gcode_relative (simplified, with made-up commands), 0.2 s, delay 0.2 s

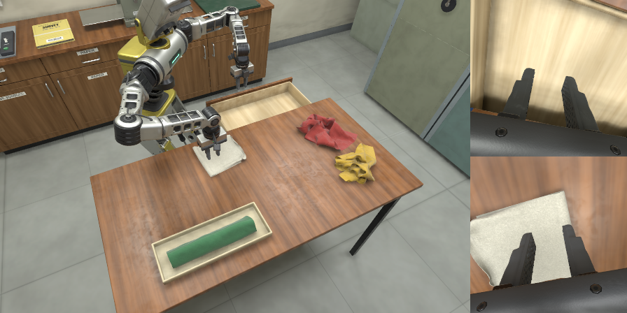R 375 -288 911, 0 0 -100, -69 -73 0, 32. L 354 217 900, 0 -1 -100, 70 72 0, 33. Base. Camera 692 -1032 1845, -18 62 -76, 96 29 1

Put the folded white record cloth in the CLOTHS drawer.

T2 G91 G1 X-7.0 Y-37.0 Z-1.1 A-0.4 B-0.2 C0.0 S32.8
